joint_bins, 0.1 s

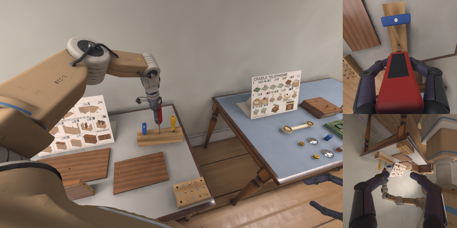R joints 80 53 -97 67 -62 57 -77, 399 -278 272, -11 84 -53, -99 -13 0, 47, tips 0 -32 146, 0 31 146. L joints 96 27 -126 60 -59 21 -22, 506 342 204, 5 -5 -100, 86 52 2, 34, tips 0 25 145, 0 -26 146. Torso joints 632. Base. Head 28 44. Camera 90 38 726, 63 34 -70, 47 -88 0

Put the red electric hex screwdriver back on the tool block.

128 128 128 128 128 128 128 95 128 128 128 128 128 128 127 128 128 127 129 128 128 40 128 128 128 128 128 128 128 128 128 128 128 128
